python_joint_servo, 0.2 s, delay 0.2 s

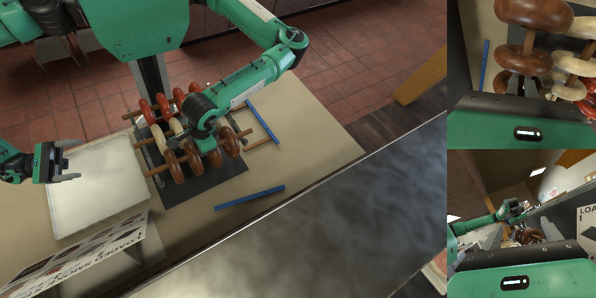R joints 66 84 -100 111 39 60 49, 495 -324 312, 41 83 37, 90 -33 -28, 80. L joints 85 19 -88 94 85 -92 -14, 572 11 224, 0 2 -100, -100 -2 0, 13. Torso joints 681. Base. Camera 885 -121 864, -39 27 -88, 45 89 7
right.servo_j([1.147, 1.462, -1.745, 1.932, 0.683, 1.056, 0.850])
right.gripper.move(0.080)
left.servo_j([1.489, 0.333, -1.532, 1.647, 1.488, -1.601, -0.243])
left.gripper.move(0.013)
torso.move(0.681)
base.move(0.000, 0.000, 0.000)

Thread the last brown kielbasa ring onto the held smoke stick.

right.servo_j([1.146, 1.462, -1.745, 1.932, 0.683, 1.056, 0.850])
left.servo_j([1.488, 0.331, -1.531, 1.643, 1.488, -1.603, -0.236])
left.gripper.move(0.000)
